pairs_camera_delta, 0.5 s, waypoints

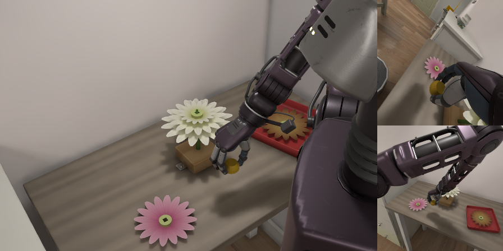R 96 88 967, 4 76 65, -92 27 -27, 28, tips 12 19 104, 20 59 105, 5 60 105, -9 35 47, -18 35 43. Base. Camera 819, -4 -77 -64

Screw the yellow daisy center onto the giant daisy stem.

position x=-43 y=-107 z=+19 rotation rx=+0.0 ry=+1.8 rz=+1.4 grip=-15 thumb thumb_x=+2 thumb_y=+15 thumb_z=-4 index index_x=-1 index_y=-7 index_z=-1 middle middle_x=+0 middle_y=-8 middle_z=-2 ring ring_x=+1 ring_y=-1 ring_z=+1 little little_x=+1 little_y=-1 little_z=+1 | base forward=+0 left=+0 turn_left=+0.0
